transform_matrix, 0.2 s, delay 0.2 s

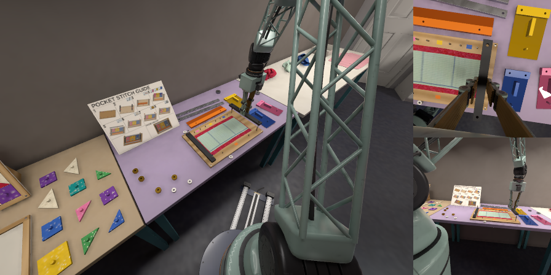R 757 -226 107, -1 2 -100, 42 -91 -2, 27. Base. Head -13 48. Camera 58 192 705, 66 -15 -74, -23 -97 0
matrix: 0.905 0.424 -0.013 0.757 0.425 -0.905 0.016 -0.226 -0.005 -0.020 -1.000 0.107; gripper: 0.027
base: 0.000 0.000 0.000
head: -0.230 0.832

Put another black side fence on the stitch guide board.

matrix: 0.908 0.419 -0.001 0.760 0.419 -0.908 -0.003 -0.231 -0.002 0.002 -1.000 0.104; gripper: 0.000
